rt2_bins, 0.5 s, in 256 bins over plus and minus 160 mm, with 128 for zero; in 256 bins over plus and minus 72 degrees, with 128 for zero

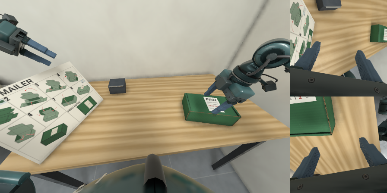R 423 -247 199, 17 21 -96, -98 -1 -18, 80. L 488 425 336, 35 -56 -75, -25 -83 51, 70. Base. Head 4 40. Camera 114 6 473, 76 5 -65, 7 -100 0

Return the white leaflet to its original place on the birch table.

0 128 128 128 128 128 128 70 128 128 128 128 128 128 92 123 185 131 128 128
